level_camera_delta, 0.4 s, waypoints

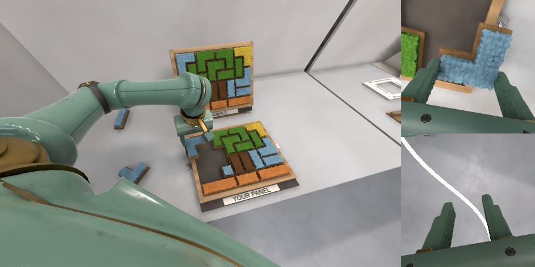R 492 342 -132, 1 100 0, 67 -1 74, 36. L -22 408 262, -1 100 0, -96 -1 -27, 69. Base. Head 26 54. Camera 485, 0 81 58, 100 0 0

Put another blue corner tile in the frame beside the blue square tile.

R500500500500500500500 L577506449499504499490 B500500500
